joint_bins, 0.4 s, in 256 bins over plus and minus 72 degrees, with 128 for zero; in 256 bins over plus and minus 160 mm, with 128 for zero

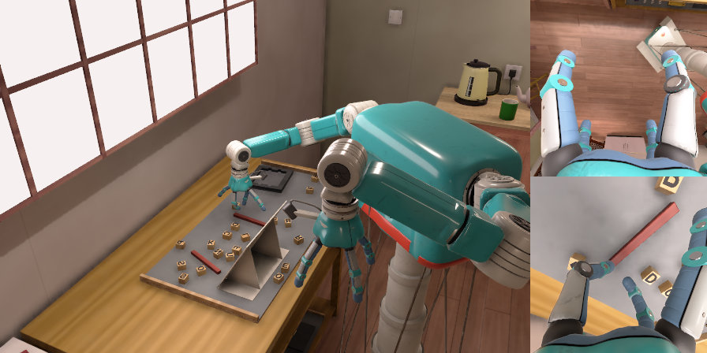R joints 2 61 -5 97 61 -91 -26, 347 -531 69, 0 0 -100, 81 58 0, 20, tips 0 -16 123, 96 0 108, 0 17 123, -96 0 108. L joints 93 68 -59 88 -74 112 -45, 464 318 462, 0 0 -100, 0 -100 0, 126, tips 0 73 123, 73 0 123, 0 -73 123, -73 0 123. Torso joints 530. Base. Camera 835 902 1043, -33 -81 -49, -92 39 -2

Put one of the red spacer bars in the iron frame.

122 127 128 136 126 129 133 40 128 128 128 128 128 128 128 128 128 128 128 128 128 128 128 128 128 128 128 255 128 128 128 128 128 128 128 128 128 128 128 128 128 128 128 128
